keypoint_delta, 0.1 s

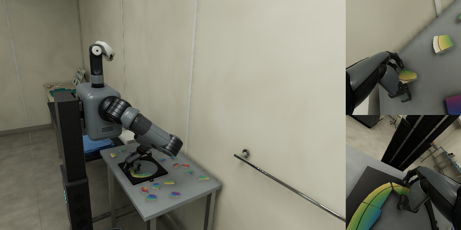R -224 839 1231, -1 100 2, -97 0 -25, 13, tips 18 26 108, 26 65 109, 6 45 63, -14 43 56. L -114 848 1634, 0 100 0, -89 0 -45, 30, tips 17 -15 108, 27 -78 109, 6 -44 75, -13 -41 67. Base. Camera 854, 1 34 94, 100 -4 0

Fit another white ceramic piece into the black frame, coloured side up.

R499501496488500497513500503t503519491i499482490m500500500r500500500 L500500500496500498504500502t500501500i500500500m500500499r500500500 B500500500
